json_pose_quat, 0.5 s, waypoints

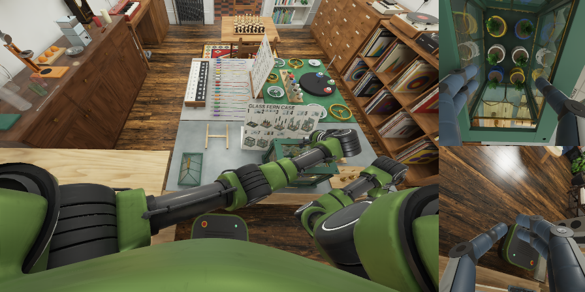R 202 -643 137, -74 15 -65, -38 71 59, 12, tips 0 -15 146, 12 14 147, -12 14 147. L 446 -390 220, 2 0 -100, 100 2 2, 82, tips 0 43 149, 12 -57 148, -12 -57 148. Base. Camera 101 -1 846, 51 3 -86, 5 -100 0
{"right": {"position": [0.202, -0.643, 0.137], "rotation": [0.356, 0.313, -0.853, -0.218], "gripper": 0.012, "thumb": [0.000, -0.015, 0.146], "index": [0.012, 0.014, 0.147], "middle": [-0.012, 0.014, 0.147]}, "left": {"position": [0.446, -0.390, 0.220], "rotation": [0.009, 0.698, 0.716, 0.007], "gripper": 0.082, "thumb": [0.000, 0.043, 0.149], "index": [0.012, -0.057, 0.148], "middle": [-0.012, -0.057, 0.148]}, "base": [0.000, 0.000, 0.000]}

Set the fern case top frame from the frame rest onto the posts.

{"right": {"position": [0.202, -0.644, 0.137], "thumb": [0.000, -0.014, 0.145], "middle": [-0.012, 0.013, 0.147]}, "left": {"position": [0.445, -0.391, 0.212], "rotation": [0.012, 0.702, 0.712, 0.010], "gripper": 0.126, "thumb": [0.000, 0.094, 0.132], "index": [0.012, -0.103, 0.125], "middle": [-0.012, -0.103, 0.126]}}
